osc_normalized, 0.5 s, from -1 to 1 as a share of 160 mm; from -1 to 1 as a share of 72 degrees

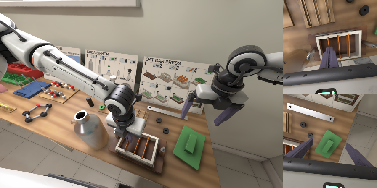R 421 -180 146, 0 0 -100, 0 -100 0, 128. L 309 105 66, 1 0 -100, -15 -99 0, 2. Base. Head 12 43. Camera 151 17 502, 72 15 -68, 21 -98 0

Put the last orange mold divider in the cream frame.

[0.000, 0.000, 0.000, 0.000, 0.000, 0.000, -1.00, 0.001, -0.002, -0.119, -0.001, 0.006, 0.000, 1.00, 0.000, 0.000, 0.000, 0.000, 0.000]
